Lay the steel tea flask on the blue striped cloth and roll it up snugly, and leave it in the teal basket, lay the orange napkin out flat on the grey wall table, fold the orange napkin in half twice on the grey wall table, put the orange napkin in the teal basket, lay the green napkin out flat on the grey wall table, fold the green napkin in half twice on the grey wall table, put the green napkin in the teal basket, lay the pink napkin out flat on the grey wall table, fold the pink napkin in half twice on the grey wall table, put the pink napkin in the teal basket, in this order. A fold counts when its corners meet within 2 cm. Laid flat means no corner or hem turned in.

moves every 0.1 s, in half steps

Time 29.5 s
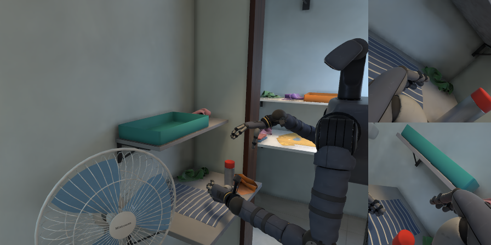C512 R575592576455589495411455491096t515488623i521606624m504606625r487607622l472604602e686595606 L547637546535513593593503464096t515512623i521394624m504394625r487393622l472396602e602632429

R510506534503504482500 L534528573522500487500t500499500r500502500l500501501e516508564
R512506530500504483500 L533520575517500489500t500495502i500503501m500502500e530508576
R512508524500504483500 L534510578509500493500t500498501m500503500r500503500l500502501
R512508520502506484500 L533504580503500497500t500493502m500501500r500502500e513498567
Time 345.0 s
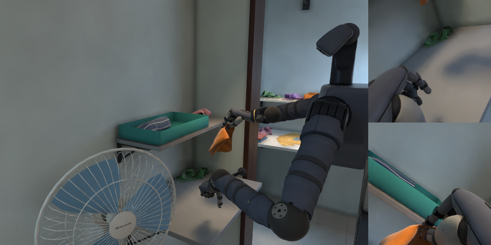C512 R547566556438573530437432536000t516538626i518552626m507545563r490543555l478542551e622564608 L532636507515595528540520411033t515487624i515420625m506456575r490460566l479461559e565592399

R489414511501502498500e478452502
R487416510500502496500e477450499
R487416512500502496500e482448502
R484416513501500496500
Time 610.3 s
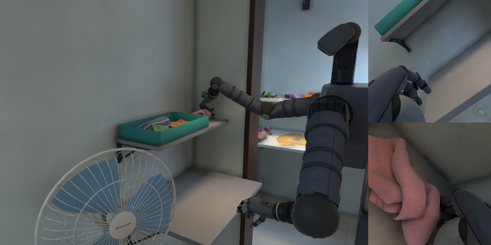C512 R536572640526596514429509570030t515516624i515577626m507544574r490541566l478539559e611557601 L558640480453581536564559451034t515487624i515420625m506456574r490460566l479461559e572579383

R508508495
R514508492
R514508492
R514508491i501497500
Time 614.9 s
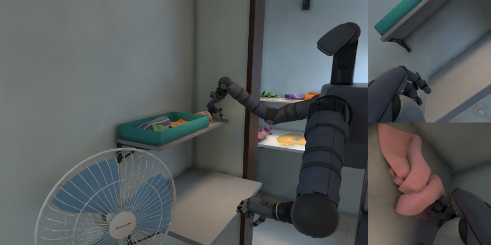C512 R546571632527595513429510570030t515516624i515577625m507544574r490541566l478539559e618565604 L558640480453581536564559451034t515487624i515420625m506456574r490460566l479461559e572579383

R500506500
R500506500
R500508500498500499500
R502510501i501501500
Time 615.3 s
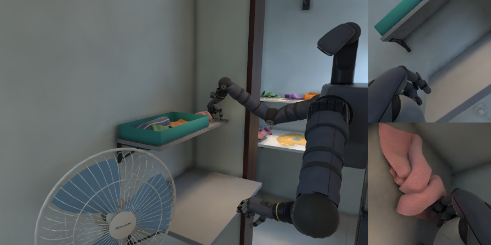C512 R546572632526596513429510570030t515516624i514577625m507544574r490541566l478539559e618566604 L558640480453581536564559451034t515487624i515420625m506456574r490460566l479461559e572579383

R500500500500500500500
hold
hold
hold
hold
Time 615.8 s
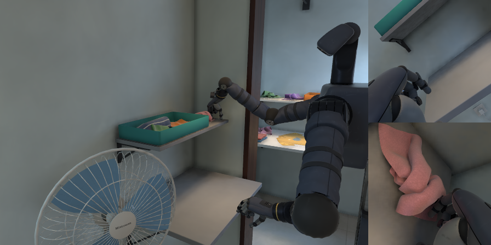C512 R546572632526596513429510570030t515516624i515578625m507544574r490541566l478539559e618566604 L558640480453581536564559451034t515487624i515420625m506456574r490460566l479461559e572579383

hold
R502498501498500499500i500500501
R502494501
R501490503498500499500
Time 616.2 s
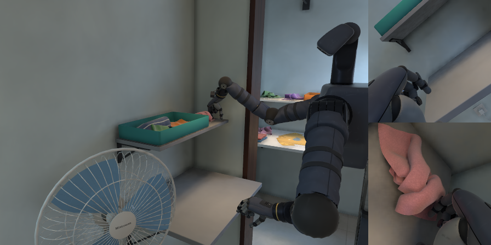C512 R546571632527596513429511570030t515516624i515578626m507544574r490541566l478539559e618565604 L558640480453581536564559451034t515487624i515420625m506456574r490460566l479461559e572579383

R501488503
R497492501i500500499
R495498502
R492500505
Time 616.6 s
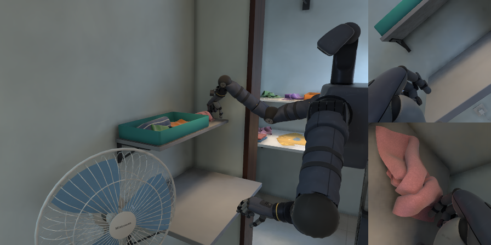C512 R546570633527596512429511570030t515516624i515578625m507544574r490541566l478539559e617564604 L558640480453581536564559451034t515487624i515420625m506456574r490460566l479461559e572579383

R489500506
R492502505
R497504503
R499506502
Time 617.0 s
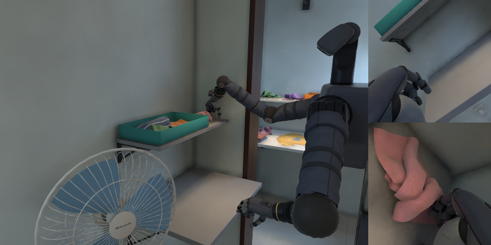C512 R544570633527596512429511570030t515516624i515578625m507544574r490541566l478539559e616563603 L558640480453581536564559451034t515487624i515420625m506456574r490460566l479461559e572579383

R499506502
R500506500
R500506500
R500506500
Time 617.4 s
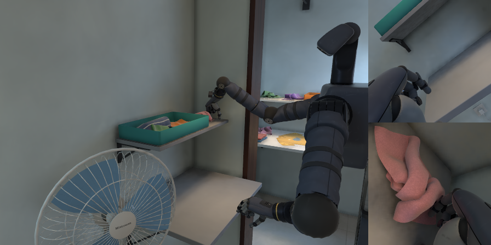C512 R544572634527596512429511570030t515516624i515578625m507544574r490541566l478539559e616564603 L558640480453581536564559451034t515487624i515420625m506456574r490460566l479461559e572579383

R500508500
R500508500
hold
Ri500500501
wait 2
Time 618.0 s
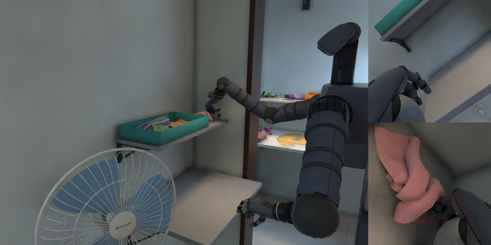C512 R544572633526596513429510570030t515516624i514577626m507544574r490541566l478539559e617564603 L558640480453581536564559451034t515487624i515420625m506456574r490460566l479461559e572579383

hold
Ri501501500
R502510501
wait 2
R502510501i501500500
R507510498
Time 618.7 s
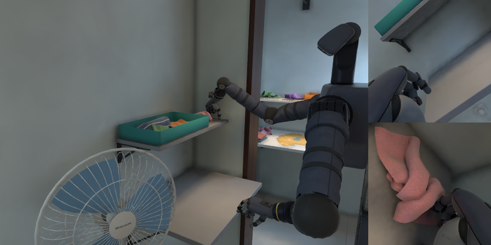C512 R544572633526596513429509570030t515516624i515578625m507544574r490541566l478539559e617564603 L558640480453581536564559451034t515487624i515420625m506456574r490460566l479461559e572579383

R513510494
R516508493
R516510491
R514508491i502496500
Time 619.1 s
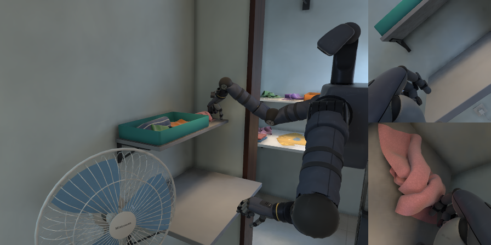C512 R547572632525596513429509570032t515516624i515581625m507544574r490541566l478539559e619566604 L558640480453581536564559451034t515487624i515420625m506456574r490460566l479461559e572579383

R514508491i502495500
R514508491i502494500
R514508491
R514508491i501494500
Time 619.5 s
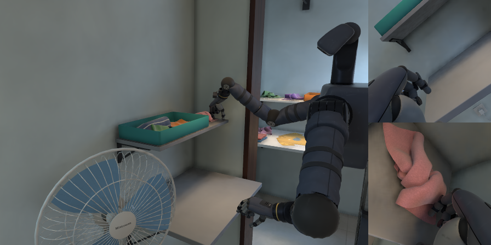C512 R549572630526596513429509570031t515516624i516579625m507544574r490541566l478539559e620568604 L558640480453581536564559451034t515487624i515420625m506456574r490460566l479461559e572579383

R514508491
R514508491i500495500
R514508491
R513510490501500498500
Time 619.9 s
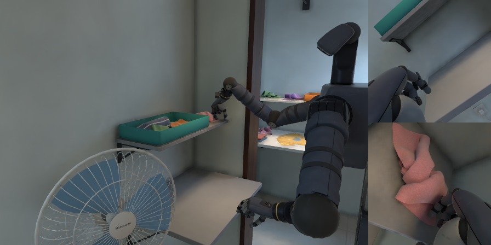C512 R552572628525596513429509570030t515516624i515577625m507544574r490541566l478539559e622569604 L558640480453581536564559451034t515487624i515420625m506456574r490460566l479461559e572579383

R513510488502500501500i501496501
R515508489501500503500
R514510491500498504500
R514510491500498504500
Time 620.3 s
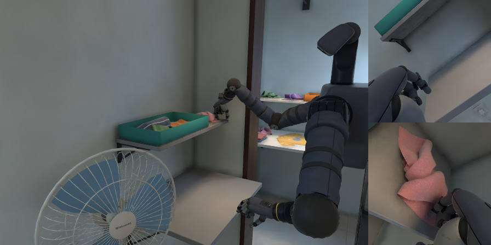C512 R554572626521596516428504569030t515516624i515578626m507544574r490541566l478539559e625572605 L558640480453581536564559451034t515487624i515420625m506456574r490460566l479461559e572579383

R513510488501500503500i501496499
R513510488501500503500
R513510490501500503500
R513508490501500503500
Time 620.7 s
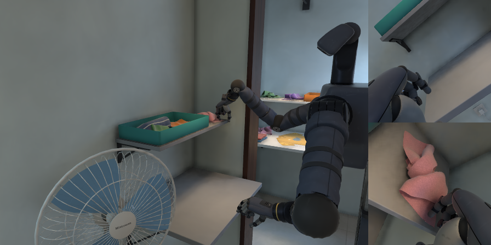C512 R557573623517597519428499569030t515516624i515578626m507544574r490541566l478539559e628575605 L558640480453581536564559451034t515487624i515420625m506456574r490460566l479461559e572579383

R514508491501500503500
R514510491500500504500
R513510490500500504500
R513510490501498503500
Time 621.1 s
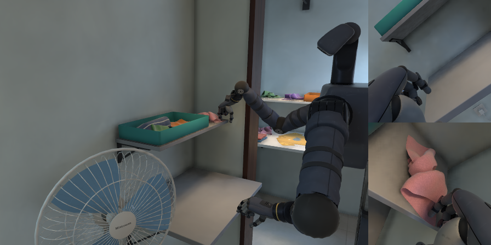C512 R559573621512597521428494569030t515516624i515578625m507544574r490541566l478539559e631578605 L558640480453581536564559451034t515487624i515420625m506456574r490460566l479461559e572579383

R513510490501498503500
R513510490503500503500
R513510490501500503500
R509508493
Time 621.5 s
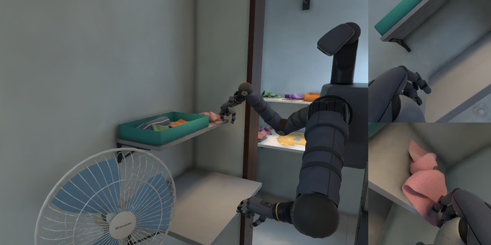C512 R561573619508597523428490569030t515516624i515579626m507544574r490541566l478539559e634581605 L558640480453581536564559451034t515487624i515420625m506456574r490460566l479461559e572579383

Ri500495499
hold
Ri500494499
Ri501495500
hold
R503506499
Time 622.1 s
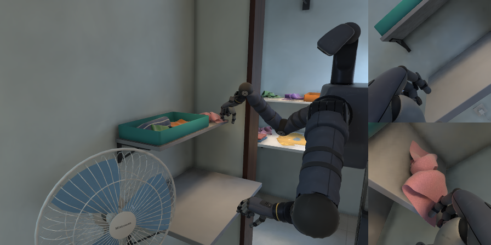C512 R561573619509597523428490569030t515516624i515578625m507544574r490541566l478539559e634581605 L558640480453581536564559451034t515487624i515420625m506456574r490460566l479461559e572579383

R503506497
R506506496
R506506496
R505506498
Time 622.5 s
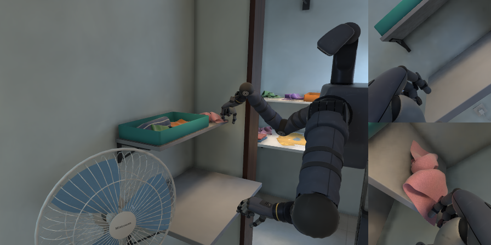C512 R562574619509597523428491569028t515516624i515575625m507544574r490541566l478539559e635581605 L558640480453581536564559451034t515487624i515420625m506456574r490460566l479461559e572579383

R503506499i501498500
R500502500500500500500i500503500
R500500500i499504500
hold
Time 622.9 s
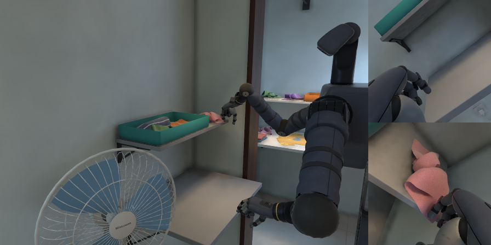C512 R562574619509597523428491569029t515516624i515576625m507544574r490541566l478539559e635581605 L558640480453581536564559451034t515487624i515420625m506456574r490460566l479461559e572579383

Ri500503500
Ri500503501
R500498500
R501492498
R501488498501500503500i500503500
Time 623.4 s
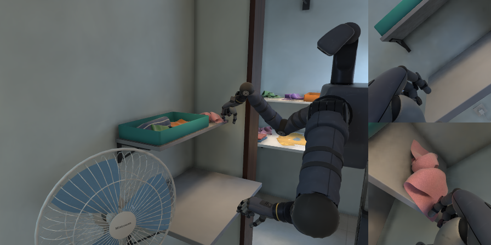C512 R563573618509597523428491569030t515516624i515579626m507544574r490541566l478539559e635581605 L558640480453581536564559451034t515487624i515420625m506456574r490460566l479461559e572579383

R500494500508498512500i500501500
R499502502516496519500t500499500
R500506504517496522500i500499500
R501508503517496522500
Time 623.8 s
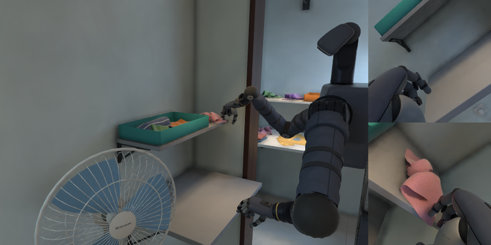C512 R562573619495594533429473565031t515515624i515579626m507544574r490541566l478539559e640584605 L558640480453581536564559451034t515487624i515420625m506456574r490460566l479461559e572579383

R499508502519496522500
R499508502518496524500t500499501i500501500
R501508503517496524500
R501508503517498522500t500499500
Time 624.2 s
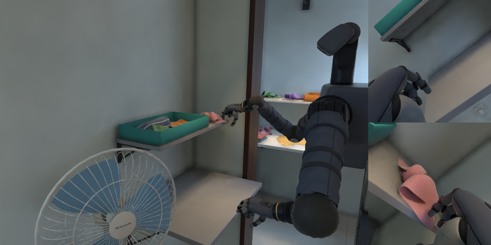C512 R561575620478586545433453558033t515514625i515579626m507544574r490541566l478539559e651590604 L558640480453581536564559451034t515487624i515420625m506456574r490460566l479461559e572579383

R502508501519498522500
R500508500519496522500i500501500
R502510501517496522500t500499500
R501510503515496521500
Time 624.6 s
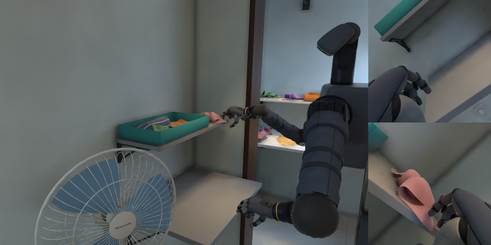C512 R561576621463574556442435548033t515514624i515580626m507544574r490541566l478539559e661594602 L558640480453581536564559451034t515487624i515420625m506456574r490460566l479461559e572579383

R495504507511496515500
R489498513506498507500t500501500i500499500
R486496514503500503500t500501500e495494507
R486496514503500503500t500502500i500498500
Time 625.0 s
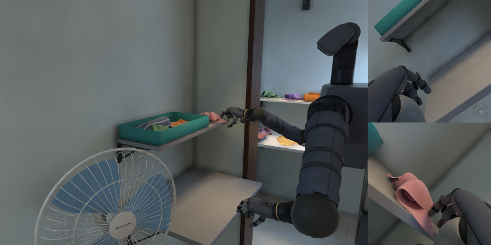C512 R558576623458569559445429544033t515514624i515580626m507544574r490541566l478539559e663595602 L558640481453581536564559451034t515487624i515420625m506456574r490460566l479461559e572579383

R488496515504500501500t500501500i500499500
R490494513503500503500
R493498508
hold
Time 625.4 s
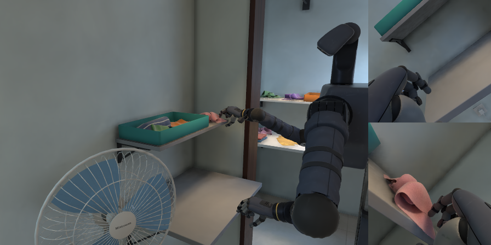C512 R556575626457568560446427543032t515515624i515579626m507544574r490541566l478539559e662594602 L558640480453581536564559451034t515487624i515420625m506456574r490460566l479461559e572579383

hold
Ri500498500
R503502499501496498500t500503500i500496500
R505504498500492496500t501508499i501492499m500500498r500500498l501501499
R505502498499490497500t500501500i500498500m499500500r500499500l501500500
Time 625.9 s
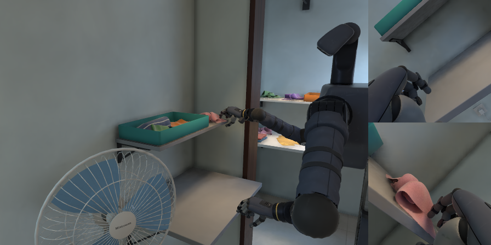C512 R557575625456568559444428541027t515518624i515574626m507544574r490541566l478539559e664594603 L558640480453581536564559451034t515487624i515420625m506456574r490460566l479461559e572579383

R504502500499490497500t500505499i500494499m500500499r500500499
R504502501497492497500t499501500i499500500m500500501r500500501
R503502499497492497500t500502500i500497500
R503502499500492496500t500506500i501493499m500500499r500500499l500500499
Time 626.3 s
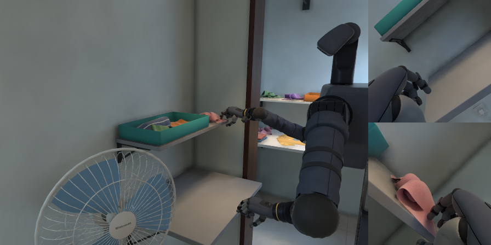C512 R557576625454570554440430539022t515521624i515572625m506543573r490540566l479539559e667591605 L558640480453581536564559451034t515487624i515420625m506456574r490460566l479461559e572579383

R504502501500492496500t500504500i500496500m500500501r500500501l500500501
R502500501494496493500t500503500r500500501l500500501
R500500500491500490500t500501500i500499500m500500501r500500501
R498498499490502487500i500499500
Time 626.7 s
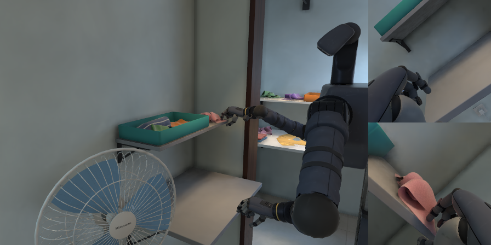C512 R558576625456574551435435539016t515525624i515568625m506543574r490540566l479539560e668589607 L558640481453581536564559451034t515487624i515420625m506456574r490460566l479461559e572579383

R496496499489502485500t500501500i500498500
R497494501489502485500t500505499i500494499m500500498r500500498l500500498
R497492501488504487500t500503500i500496500m500500501r500500499l500500499
R497494501488504487500t500503500m500500501r500500501l500500501
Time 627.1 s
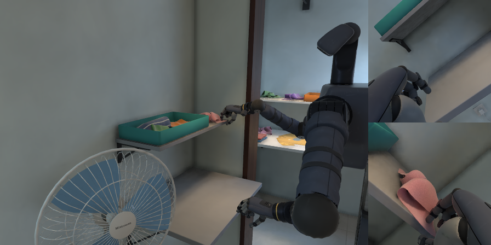C512 R557575625465583544429446546011t515528623i515564625m506543573r490540565l479539559e662586609 L558640480453581536564559451034t515487624i515420625m506456574r490460566l479461559e572579383

R497494501489502485500t500502501i500498501r500500501l500500501
R497494501489502485500i500498500
R497494501489504485500t500503500i500497500
R497496501489504485500i501496499
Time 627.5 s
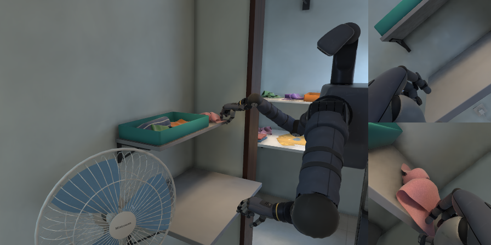C512 R557574625476590538425459551008t515530624i515563626m507543574r490540566l478539560e655583610 L558640480453581536564559451034t515487624i515420625m506456574r490460566l479461559e572579383

R497496501489502485500t500506498i501492498m500500498r500500498l501500498
R497496501489502485500t499500500i500498500m499500500r500500499l501500500
R499496502488504487500t500503499i500496499m500500499
R499498502493502491500t500505499i501494498m500500497r500500497l500500498
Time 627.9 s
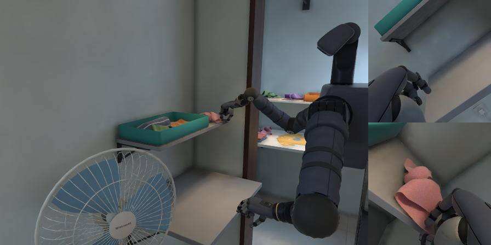C512 R557574625487595530422472556003t515533624i516559625m506543573r490540565l479539559e648580611 L558640480453581536564559451034t515487624i515420625m506456574r490460566l479461559e572579383

R499500502t500503500i500496499
Ri500498500m500500497
Ri500499500m500500497r500501497l500501498
Rt500502499i500497499m500500497l501501498
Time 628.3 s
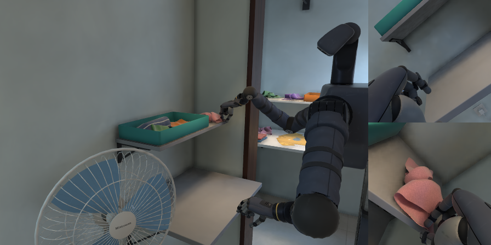C512 R557573625489595529422473556000t515536623i516556625m506543569r490540562l479539556e647579611 L558640480453581536564559451034t515487624i515420625m506456574r490460566l479461559e572579383

Rl500501498
R502502501501502503500t501504499i501495499m500501498r500501498l500501498
R503502499500502504500t500504499i501494498m500500497r500501498l500501498
R503502499t500505499i501494498m500500497r500501498l500501498
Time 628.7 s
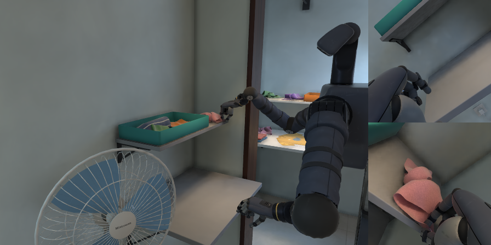C512 R557573625487595530423472557000t516539623i517554624m506544566r490542559l479541554e648580611 L558640480453581536564559451034t515487624i515420625m506456574r490460566l479461559e572579383

R503502499t500506498i501493497m500500497r499501498l500501498
R503502499m500501498r499501498
R503502499
Ri501493498r500501499l500500499
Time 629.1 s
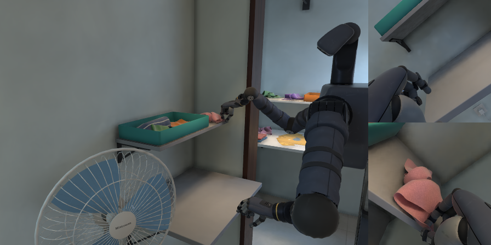C512 R558573624487595530423472557000t516540622i517554624m507545563r490543557l478542552e648580611 L558640480453581536564559451034t515487624i515420625m506456574r490460566l479461559e572579383

hold
Rm500500499
R500502500500500500500
Ri501493497
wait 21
R500500500
R498492499501500503500
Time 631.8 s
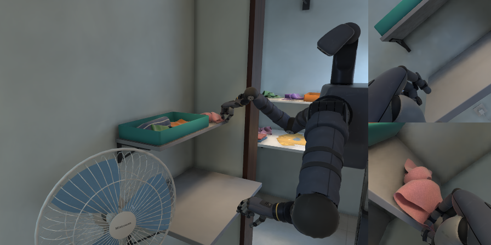C512 R558573624487595530423471557000t515540622i517553624m507545562r490543556l478542551e648580611 L558640480453581536564559451034t515487624i515420625m506456574r490460566l479461559e572579383

R497480497502498507500
R496466494503498510500t501504499i501495498e498488506
R495456492505498510500t500500501i500498500m500500501
R493454491505498510500t500499501i500499500m500500502r500499501l501499501
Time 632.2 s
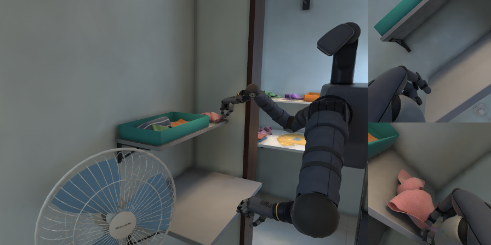C512 R556565623480593532424464555000t515539623i517553624m507545563r490543556l478542551e647578612 L558640480453581536564559451034t515487624i515420625m506456574r490460566l479461559e572579383

R490454492502498511500m500499503r500499502l501499502
R488456491502496511500t500501500i500498500
R488456493503496510500m500500502r500499502l500500502
R486456492503498510500
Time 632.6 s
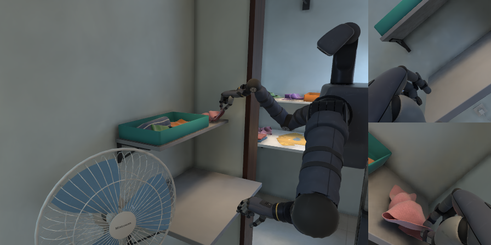C512 R553555621472590533426458553000t515538624i517553625m507544566r490542559l478541553e644575612 L558640480453581536564559451034t515487624i515420625m506456574r490460566l479461559e572579383

R487456490503498510500t501503499i501497499m500500501
R487458490503496510500
R487456490502496511500
R489456489500496511500
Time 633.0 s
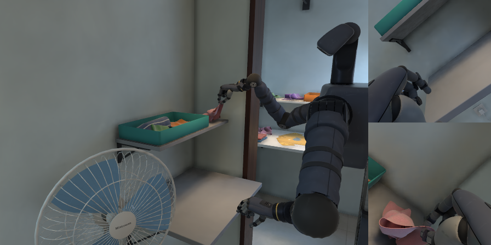C512 R550546619464587533429451550000t515539623i517553625m507544567r490541559l478541554e639573612 L558640480453581536564559451034t515487624i515420625m506456574r490460566l479461559e572579383

R492456488501496509500i500497499
R494456489503496510500
R494456487503496510500
R494456487503496510500
